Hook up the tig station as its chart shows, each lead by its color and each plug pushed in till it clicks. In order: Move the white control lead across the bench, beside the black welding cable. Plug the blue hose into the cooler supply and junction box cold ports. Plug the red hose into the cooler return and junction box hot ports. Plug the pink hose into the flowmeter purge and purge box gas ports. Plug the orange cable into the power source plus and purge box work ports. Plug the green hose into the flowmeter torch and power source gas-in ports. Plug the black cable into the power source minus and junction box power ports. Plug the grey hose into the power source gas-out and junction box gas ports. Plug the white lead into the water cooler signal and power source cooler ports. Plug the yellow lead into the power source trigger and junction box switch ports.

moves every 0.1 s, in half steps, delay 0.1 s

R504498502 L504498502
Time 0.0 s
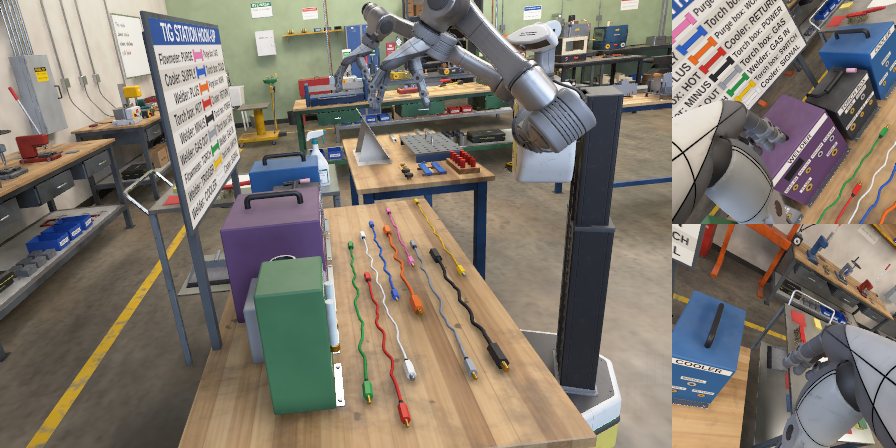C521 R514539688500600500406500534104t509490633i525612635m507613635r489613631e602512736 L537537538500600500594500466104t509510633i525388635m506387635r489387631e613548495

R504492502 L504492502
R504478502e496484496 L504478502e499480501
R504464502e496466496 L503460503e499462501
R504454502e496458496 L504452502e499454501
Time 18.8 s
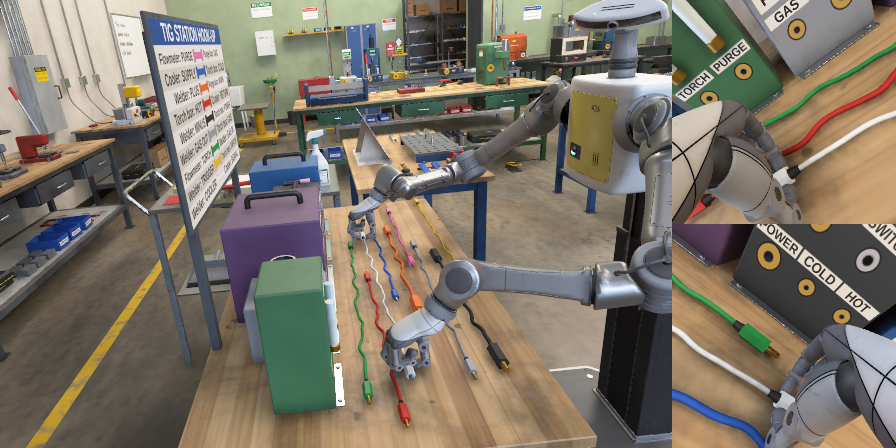C521 R510661630500600500400500493004t517536621i519566622m507547578r489544569e613618675 L524661453499600500600501508005t517465622i518433622m507453579r489457571e636610437

R501502501t502518493m500500497r500500497 L501500501t502482493i503516492m500500496r500500497
R501490501t502518494m500500497r500500497 L504490502t502482494i503516493m500500497r500500497
R501474501t502518494m500500497r500500497e491484508 L503474503t502482494m500500497r500500497
R503464503t502518493m500500497r500501497 L501464501t502483494m500500497r500500497
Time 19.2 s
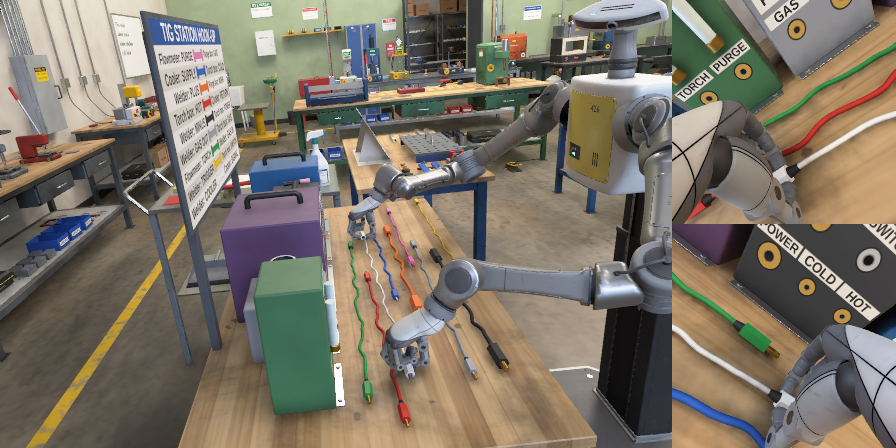C521 R509659630500600500400500493004t517536622i519564622m507547574r489543565e613616676 L524660453500600500600500508003t517463622i519434622m507453575r489457566e636609436

R504466502t502518493m500500497r500501497 L503462500t502482493m500500497r500499497
R504476502t502519493m500500497r500501497 L503474500t501482493m500500497r500499497
Rt502519493m500500497 L501488501t501482492m500500497r500499497
Rt502519493m500501498r500501498 L501496501t501482492m500500497
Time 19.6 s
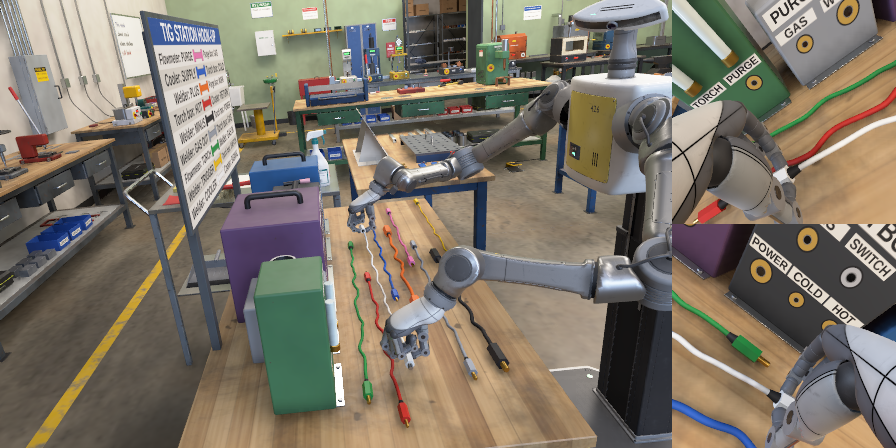C521 R510654630500600500400500492003t517536622i519564622m507547570r489545562e612615677 L524654453500600500600500508003t517463622i519435622m507453571r489455562e636607435

Rt502518492m500501498 Lt501482492m500499498r500499498
R501498501t502518492m500501499r500502499 Lt501482493m500499498
Rt502519492 Lt501482493m500499499r500498499
R501488501t502518492 L503488500t501482493m500499499
R501476501t502518492 L501474501t501482493
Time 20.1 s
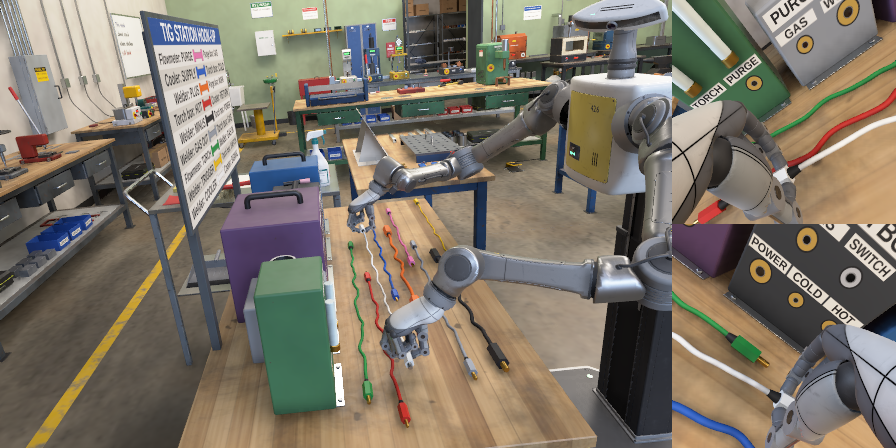C521 R510655630500600500400500493004t517536622i519564622m507548568r489547560e612614677 L524654453500600500600500508004t517463622i519435622m507452568r489454560e636607435

R501454501t502518492 L501454501t501482492e490474490
R503432500t502518492 L503432500t501482492
R510420505t502518492 L507420504t501482492
R517420512t502518493 L515418510t501482493
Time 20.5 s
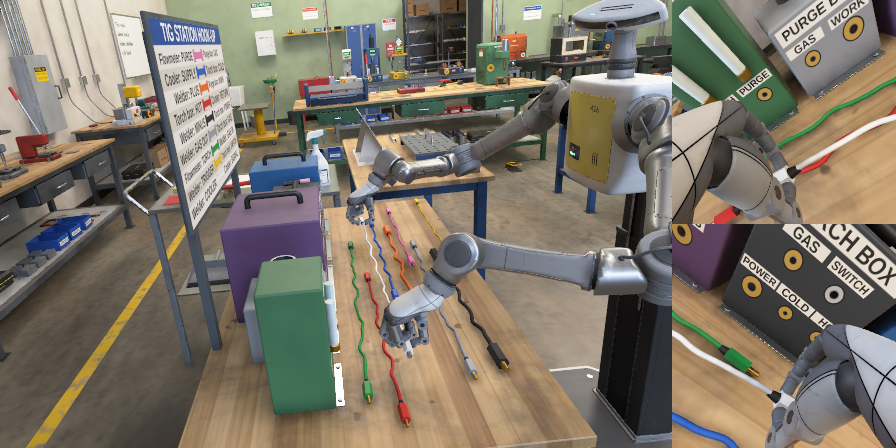C521 R510645630500600500400500493004t517536622i519564622m507548568r489547560e610611679 L524645453500600500600500508004t517463622i519435622m507451568r489453560e635602432

R530434524t502518493 L529434522t501482493
R548454537t502518493 L543454534t501482493
R566476550t502518492 L558474547499502499500t501482492
R577490559t502518492 L569488556t501482492
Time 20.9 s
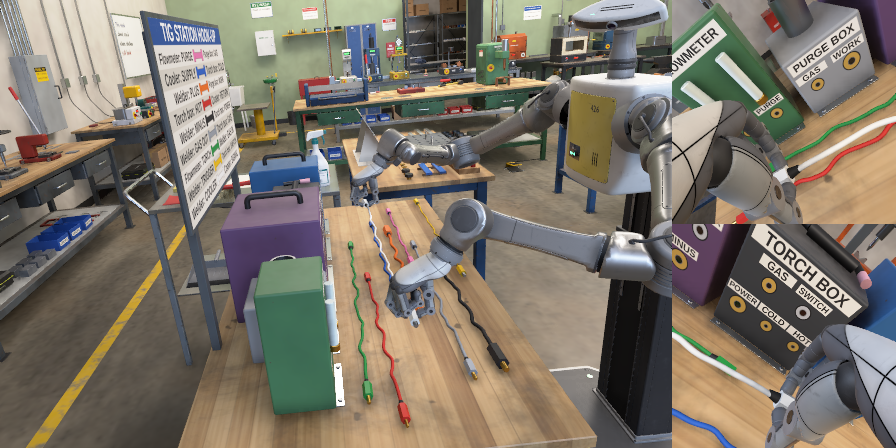C521 R517631636499600500400499493004t517536622i519564622m507548568r489547560e616606689 L531631459499600500600501508004t517463622i519435622m507451568r489453560e639597428

R583498562499502499500t502518492 L573498560501502499500t501482492
R584500564t502518492e577488562 L573500560501502499500t501482493
R583500562t502518492e580480562 L573500560500504497500t501482493
R583502562500502497500t502518493 L573500560t501482493
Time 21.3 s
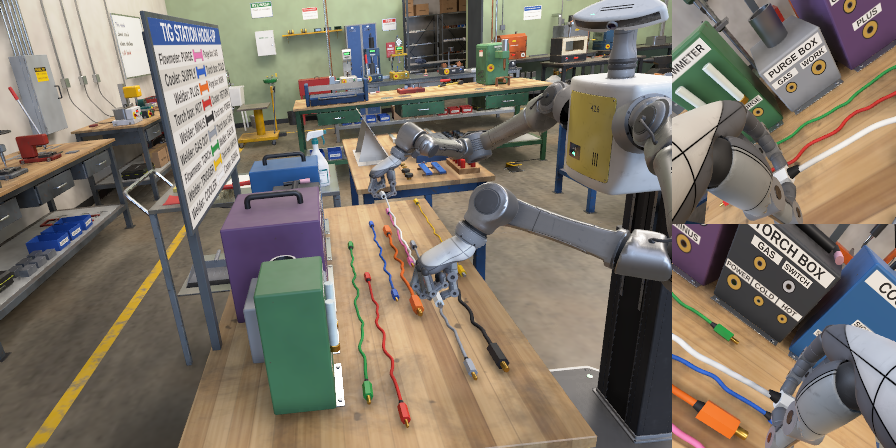C521 R535630649499600500400499494004t517536622i519564622m507548568r489547560e633604703 L546630471499600500600501507004t517463622i519435622m507451568r489453560e646599426

R576510555t502518493 L568508555t501482492
R564520547t502518493 L557520546501502499500t501482492
R546536534t502518492 L539538532t501482492
R528552521t502518492 L524554516t501482493
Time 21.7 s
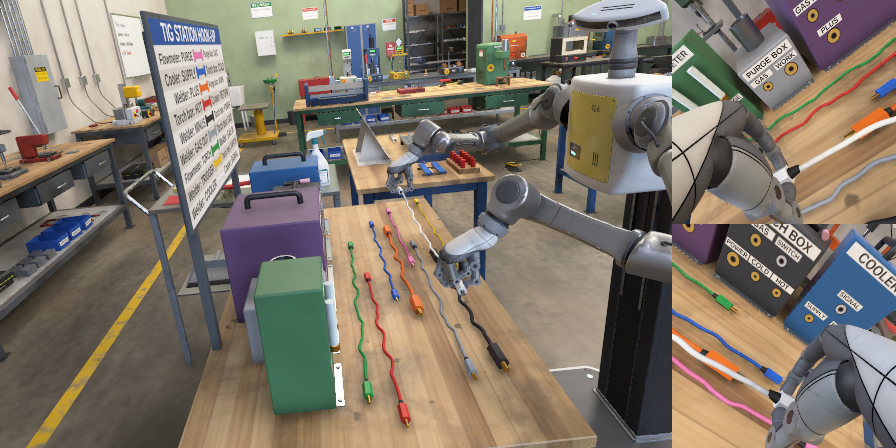C521 R550633660500600499400500494004t517536622i519564622m507548568r489547560e649602710 L559633482499600500600501505004t517463622i519435622m507451568r489453560e651604427

R514564509t502518492 L511566509t501482493
R506572503t502518492 L506572503t501482493
R503572500t502518492 L503572500t501482492
R503566500t502518492 L503566500t501482492
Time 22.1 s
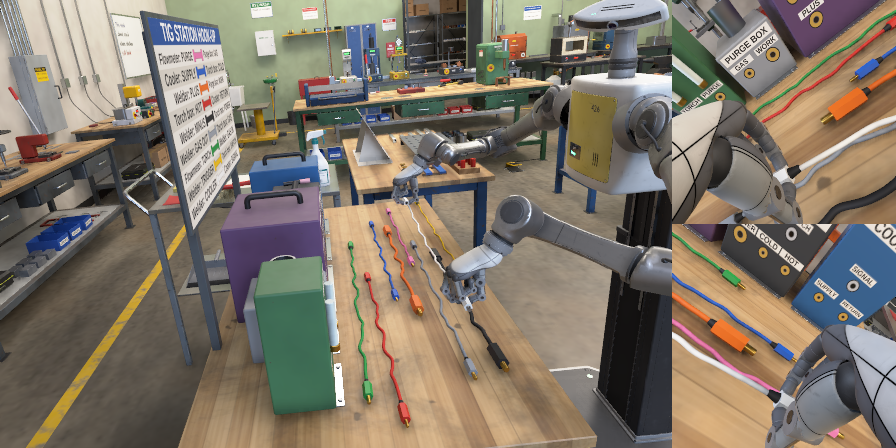C521 R552648662501600499400500494004t517536622i519564622m507548568r489547560e654609708 L561648484500600500600500505004t517463622i519435622m507451568r489453560e656612430

R504554499t502518493 L503556500t501482492
R503540500t502518493 L503542500t501482493
R503528500t502518493 L504528499t501482493
R501516499t502518492 L503514500t501482493e501502501
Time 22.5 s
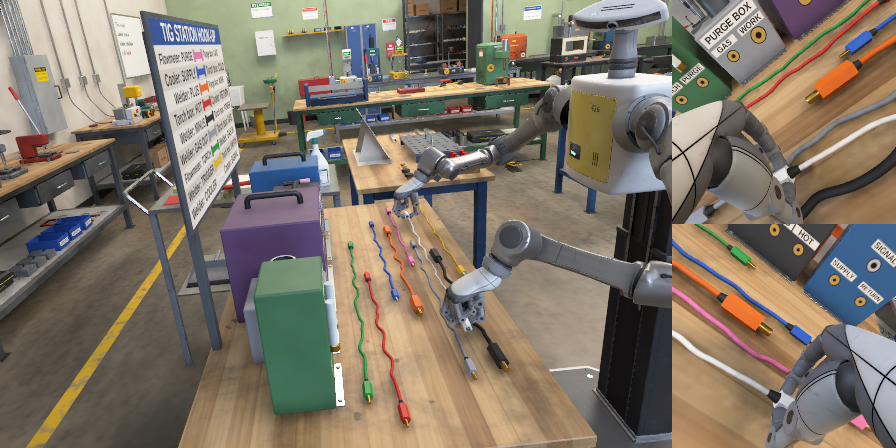C521 R552659662500600500400500494004t517536622i519564622m507548568r489547560e656614705 L561659484500600500600500505004t517463622i519435622m507451568r489453560e658616433

R503508500t502518492 L501506499t501482492
Rt502518492 Lt502481492i503516493
Rt502518492 Lt502481492
Rt502518492 Lt502481493
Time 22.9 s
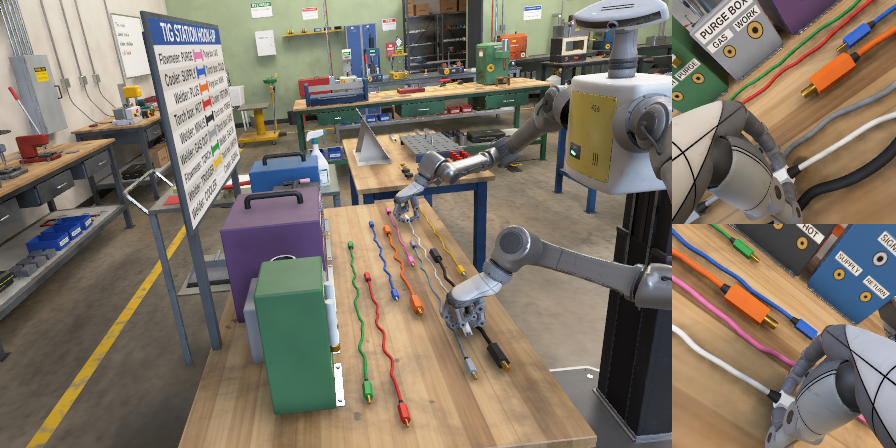C521 R552661662500600500400500494004t517536622i519564622m507548568r489547560e656615704 L561660484500600500600500505004t517463622i521435622m507451568r489453560e658616432

Rt502518493 Lt502481492
Rt502518493 Lt502481492
R501496499t502518493 Lt502481492i499516492
R500496497t502518492 Lt502481492
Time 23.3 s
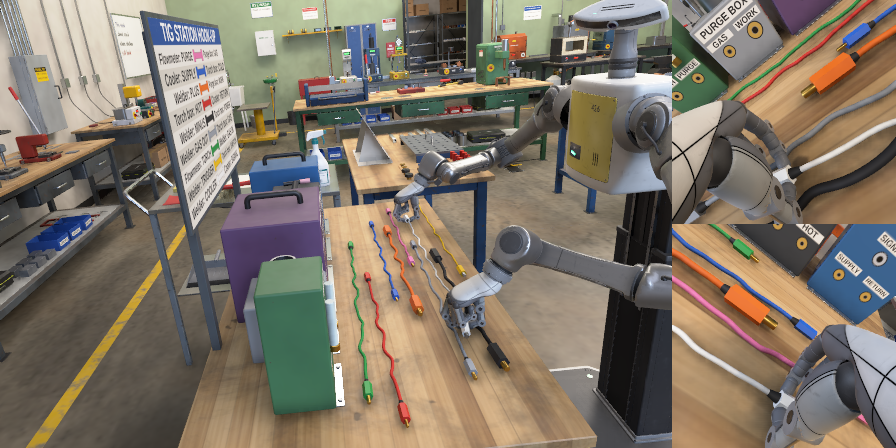C521 R552661662500600500400500494004t517536622i519564622m507548568r489547560e656615704 L561660484500600500600500505003t517463622i522435622m507451568r489453560e658616432

Rt502518492 Lt502481492
Rt502518492 Lt502480492i503516493
Rt502518492 Lt502480492
Rt502518492 Lt502480492
Rt501513495i502489495 Lt502481492
Rt500504499i500497499 Lt501489495i502509496m500501503r500502503
Rt500499500i500500501 Lt499502498i499497500m500502508r500501505
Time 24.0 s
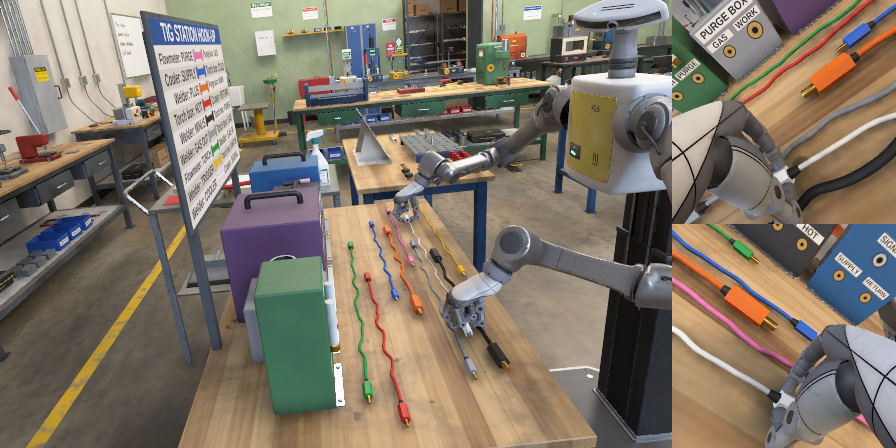C521 R552661661500600500400500494004t517536622i519564622m507548568r489547560e656615704 L561660484500600500600500505004t517463622i519435622m507451568r489453560e658616432

Ri500501500 Lt498510500i498490502m500499508r500502509
Rt500500499 Lt498511501i498489502m500500507r500501506
Rt500500499i500501499 Lt498510501m500500506r500501505
Rt500497500i500503500 Lt499507500r500501503
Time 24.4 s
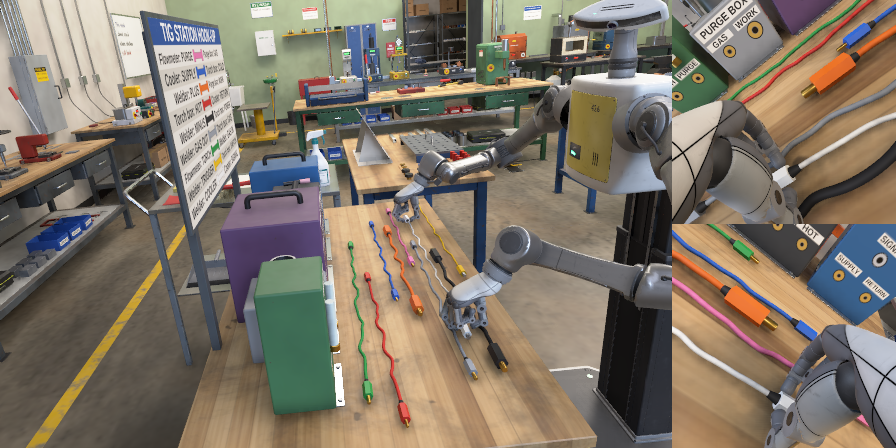C521 R552661661500600500400500494007t517534622i519566622m507548568r489547560e656615704 L561660483500600500600500505017t516472622i517425624m507452578r489456569e658616432

Rt499492500i499508500m500499504r500498504
Ri499508501m500499506r500499505
Rm500500506r500499506
Rt500499500m500500507r500499506 Lt500500501
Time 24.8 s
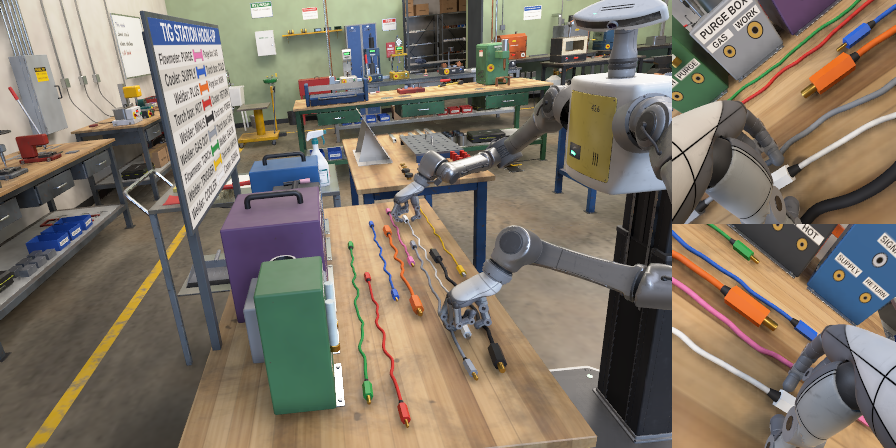C521 R552661661500600500400500494018t516527622i518574623m507547573r489545564e656615704 L561660483500600500600500505022t515477622i517424624m507453581r489457572e658616432

R501496499m500500506 Lt500499501i500501500
Ri500500501r500499504 Lt500498501
Rm500500502r500499502 L501498499t500498500
R503496500 L501494499
